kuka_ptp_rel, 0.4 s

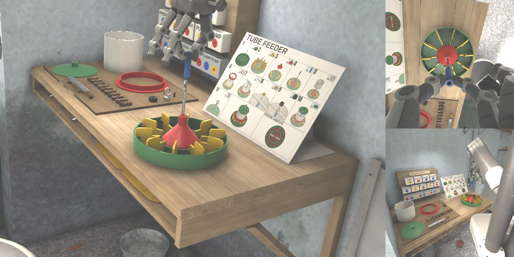R joints -31 48 -56 71 6 97 90, 700 -1 1116, -3 -3 -100, -77 -64 4, 9, tips 0 -19 175, 30 94 177, 0 14 177, -30 95 176. Torso joints 801. Camera 703 -1223 1433, 2 92 -40, 100 2 10

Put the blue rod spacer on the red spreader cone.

PTP_REL {A1 -0.37, A2 3.07, A3 1.46, A4 4.47, A5 5.82, A6 -8.14, A7 1.58}
GRIP(0.0)
